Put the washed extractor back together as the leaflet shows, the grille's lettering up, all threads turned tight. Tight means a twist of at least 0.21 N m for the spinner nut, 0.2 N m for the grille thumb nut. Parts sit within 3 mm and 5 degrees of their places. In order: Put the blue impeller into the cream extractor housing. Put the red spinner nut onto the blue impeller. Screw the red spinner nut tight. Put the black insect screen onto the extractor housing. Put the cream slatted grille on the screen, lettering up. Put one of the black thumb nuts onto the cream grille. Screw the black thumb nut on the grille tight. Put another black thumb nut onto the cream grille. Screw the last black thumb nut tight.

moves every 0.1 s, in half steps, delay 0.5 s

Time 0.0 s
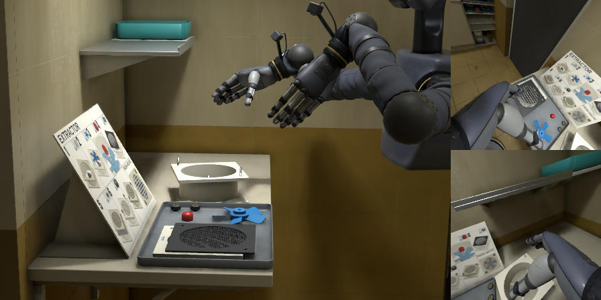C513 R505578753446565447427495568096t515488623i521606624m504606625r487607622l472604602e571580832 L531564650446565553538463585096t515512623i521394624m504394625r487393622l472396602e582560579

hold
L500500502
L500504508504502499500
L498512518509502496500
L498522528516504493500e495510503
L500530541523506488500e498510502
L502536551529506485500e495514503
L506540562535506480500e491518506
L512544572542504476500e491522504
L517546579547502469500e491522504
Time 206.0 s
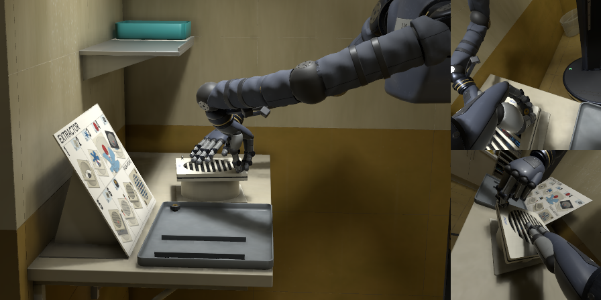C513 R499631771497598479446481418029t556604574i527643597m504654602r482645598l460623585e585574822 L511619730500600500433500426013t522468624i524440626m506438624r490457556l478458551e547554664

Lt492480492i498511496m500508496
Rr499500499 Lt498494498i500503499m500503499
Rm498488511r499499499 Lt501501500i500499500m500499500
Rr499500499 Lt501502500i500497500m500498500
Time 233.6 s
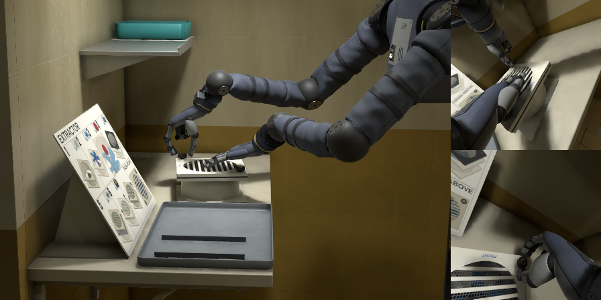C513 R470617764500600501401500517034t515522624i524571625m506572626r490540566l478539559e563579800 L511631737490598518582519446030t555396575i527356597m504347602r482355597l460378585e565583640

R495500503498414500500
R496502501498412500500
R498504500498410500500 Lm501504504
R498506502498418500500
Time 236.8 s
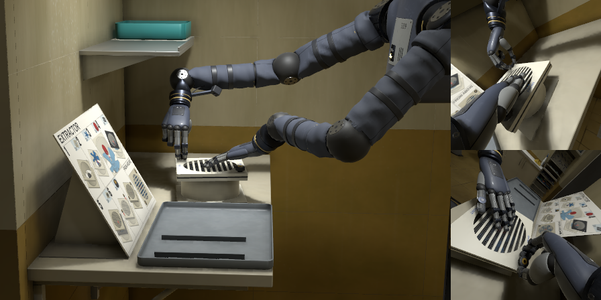C513 R470619764500600500492500400018t515529624i524562626m506563626r490540565l479539558e546561794 L511631737490598518582519446030t555396575i527356597m504346602r482355597l460378585e565583640

R500502502500592500500t501516495m499490496l500500498e554530537
R498502502500592500500t502517495i498492498r500501497l500500498
R498502502500590500500l500500498
R498502500500590500500i498492497
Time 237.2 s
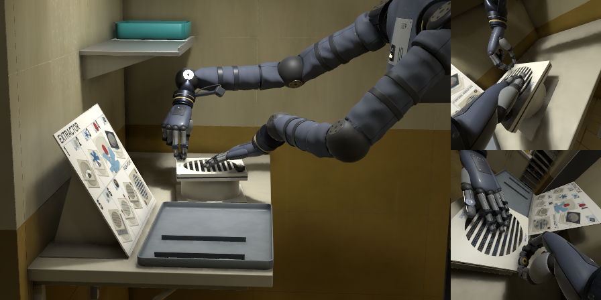C513 R470619764500600500464500407018t515529624i524562625m507563626r490540561l479540555e555567803 L511631737490598518582519446030t555396575i527356597m504346602r482355597l460378585e565583640

R498504500500594500500r499501498l500501499
R498504502500598500500 Lr500512512
R498502502500602500500
R498502502500604500500t501517495r500502499l500501499 Lm501504504
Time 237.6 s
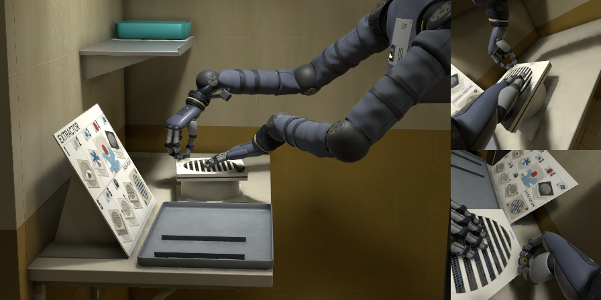C513 R470619764500600500414500450017t515530624i524562626m506563626r490541558l479540553e564573809 L511631737490598518582519446030t555396575i527356597m504346602r482355597l460378585e565583640

R498502502500592500500
R500502502502566498500
R500502502502544498500 Lm500504504
R500502502500536498500t500512497i499495499m500492497
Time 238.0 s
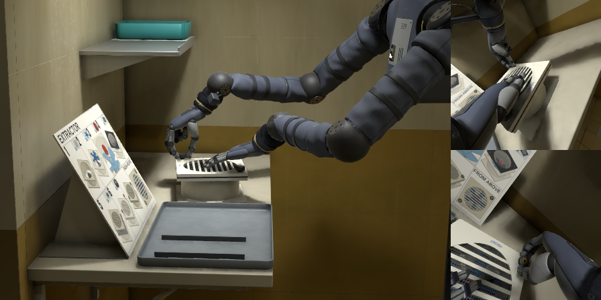C513 R470619764500600500401500517017t516530624i524562625m506563626r490541556l478541551e564580799 L511631737490598518582519446030t555396575i527356597m504346602r482355597l460378585e565583640

R500502502500534498500 Lm500504505r499511511
R500502500500534498500t500513496
R500502500500546500500t500513496m499493497
R498502502500574500500i499494498m499492497 Lr499511510
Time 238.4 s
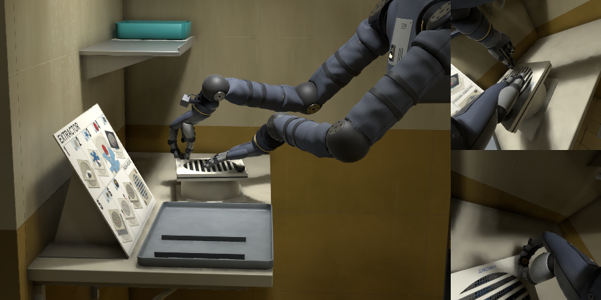C513 R470619764499600500427499569017t516530624i524561625m506562626r490543556l478542551e559582786 L511631737490598518582519446030t555396575i527356597m505347602r483355597l460378585e565583640

R498502502500586498500t500515496i499493498m499491497 Lm501504504
R500502500500578498500t500513496i499496498m500493497
R500502498502554500500
R500502500500526500500m500493497 Lr500511511
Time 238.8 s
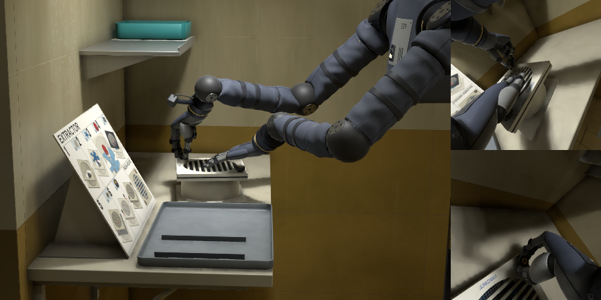C513 R470619764500600500448500585018t516529624i524562625m507562626r490543556l478542551e555581778 L511631737490598518582519446030t555396575i527356597m504347602r482355598l460378585e565583640

Rt501514496i499494498m500492497
Rt501516496m499491497
R500502500t501518495i499493498m499490496 Lm500503504
Rt500510498i499496499m500494498
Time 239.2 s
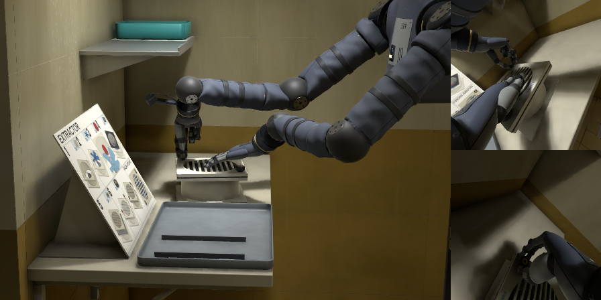C513 R470619764500600500502500600018t515529624i524561625m506562626r490543556l478542551e546573763 L511631737490598518582519446030t555396575i527356597m504347602r482355597l460378585e565583640

R500502500500494500500t500501500i500499500m501500500
R500500500500484500500t500498500i500501500m500501500 Lm500503503
R500496500500468500500t500497500i500503500m500503500e518520534
R498494502500448500500t499496500i500504500m500504500
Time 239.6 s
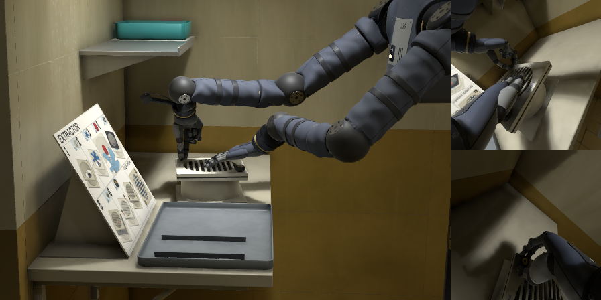C513 R470619764500600500509500600017t515530624i524562625m506562626r490543556l478542551e545572762 L511631737490598518582519446030t555396575i527356597m504347602r482355597l460378585e565583640

R498496502500426500500t499494500i500506500m500508500r500499502l500499501
R500500500500412500500i500506500r500498504l500498504
R500500500500408500500t500498500m500504499r500497505l501497504
R498500502500408500500r500499506l501498505
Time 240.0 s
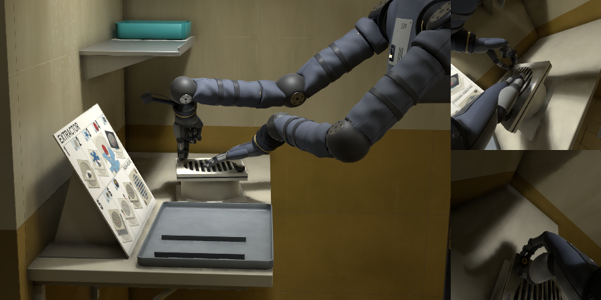C513 R471619764500600500501500600021t516528625i524563625m507564626r490543556l478542551e547575766 L511631737490598518582519446030t555396575i527356597m504346602r482355597l460378585e566583640

R498502502498408500500l500500503e538500587
R498502500498408500500r500500504l500500503
R498500500498408500500 Lm501504504
R498500502498408500500r500500502l501499502
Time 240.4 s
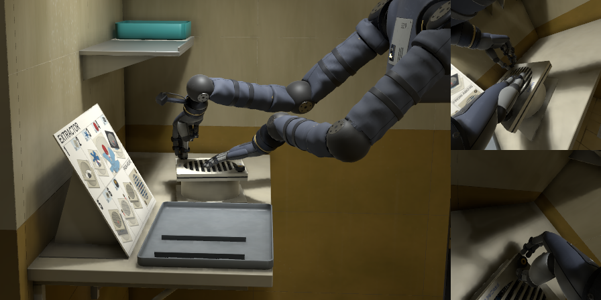C513 R471618764500600501448499585034t515522625i524570625m506571626r490542558l478541553e556582781 L511631737490598518582519446030t555396575i527356597m504346602r482355597l460378585e566583640

R498500502498408500500r500500502l501500502
R498502502498410502500
R496500501498410502500
R495500503498410500500
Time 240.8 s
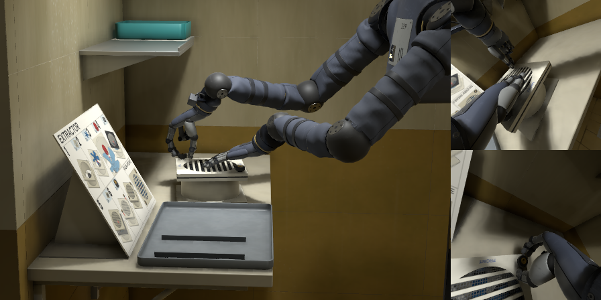C513 R471618764500600501406500533034t515522625i524571625m507572625r490541564l478539557e564580798 L511631737490598518582519446030t555396575i527356597m504346602r482355597l460378585e565583640

R495498503498410500500 Lr500512511
R496500501496412499500
R496502499498410500500 Lm501504505
R496504499500414500500
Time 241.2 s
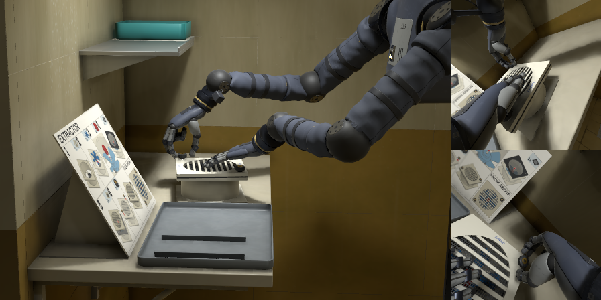C513 R471618764500600501406500467034t515522625i524571625m507572625r490540566l479539559e564574808 L511631737490598518582519446030t555396575i527356597m504347602r482355597l460378585e565583640

R496506499500426500500
R498506500498448500500 Lm501503504r500512511
R500504500500474500500
R500502502 Lm500503503
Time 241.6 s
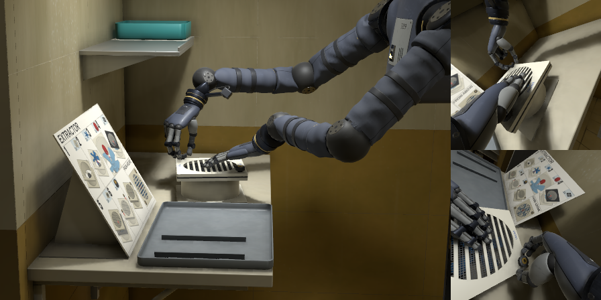C513 R471618765500600500446500416034t515522625i524571625m507572625r490540566l479539560e556568804 L511631737490598518582519446030t555396575i527356597m504347602r482355597l460378585e565583640

Lm500505506r499512512
Lm500505505
Rt500506500i500496500m500495500 Lm500504504
Lm501503503r500511511
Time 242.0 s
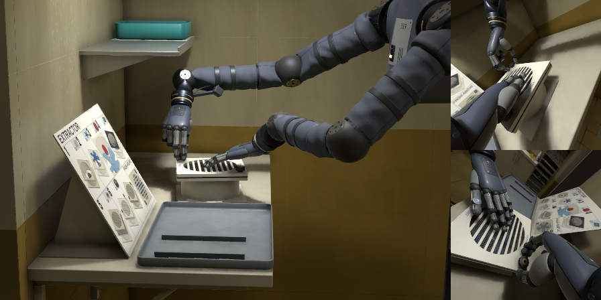C513 R471619764500600499490499400034t515522625i524571625m507572625r490540566l479539560e546562795 L511631737490598518582519446030t555396575i527356597m505347602r483356598l460378585e565583640

Rt500506500i500496500 Lm501502502
Rt500505500i500496500m500495500 Lm501502501
Rt500500499i500496500m500495500 Lm501502501
Ri500496500m500495500 Lm501502500r500510509
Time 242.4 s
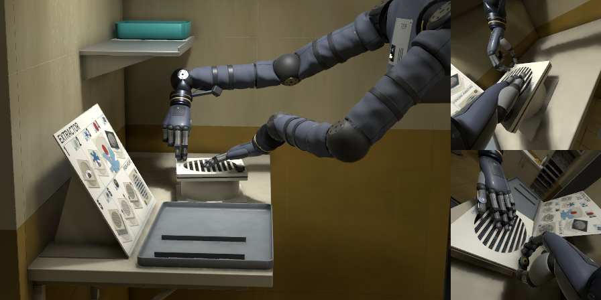C513 R471619764499600500491500400034t515523625i524571625m507572625r490540566l479539560e546562795 L511631738490598518582519446029t555396575i527356597m504347603r482356598l460378585e565583640

Rt500499500i500496500m499500500
Ri500496500m500501500 Lr500510509
Ri500495500 Lm500504502
Rt500503499i500499499m500498499 Lm500503502
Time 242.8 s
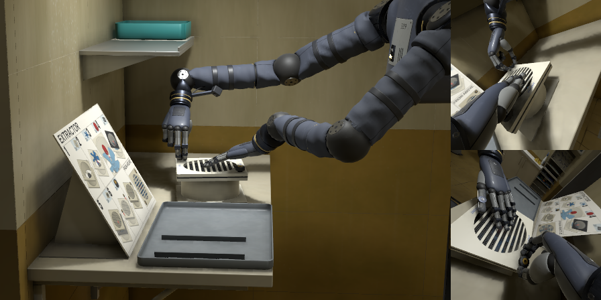C513 R471619764499600500491500400022t515528625i524565625m507565625r490540566l479539560e546562795 L511631738489598519582519446029t555396575i527356597m504348604r482356599l460378585e565583640

Rt500508498i499497499m500495499r500500498l500500499 Lm500500499
Rt501509498r500500497l500500497 Lm501502503
R498502500498508500500t501509498i499495499m500495499
R498502500500532500500t501510497i499494498m499495498r500500497l501500497 Lm501503505
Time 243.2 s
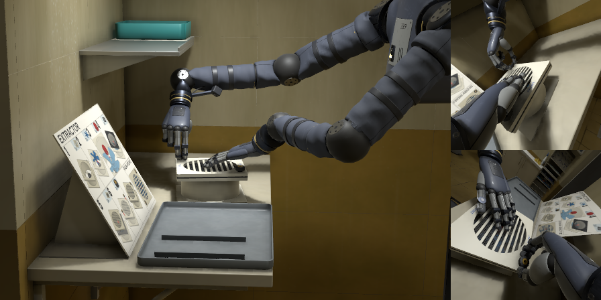C513 R471619764500600500491500400021t515527625i524561626m506564625r490540566l479539560e546562795 L511631737490598518582519446030t555396575i527356597m505347601r482355597l460378585e565583640

R498502502500558500500t501511497r500500497l501501498 Lm501500501
R498502502500578500500t501512497m499494498l501501498 Lm501501502r500511512
R498502502500590500500t501513496i499494498m500494497r500500497l500500498 Lm501502503
R498502502500592500500t501515496i499493498m500492497l500500498 Lr500512512
R498502502498590500500i498492497r500500497l500500498e543524521 Lm500504505r499510510
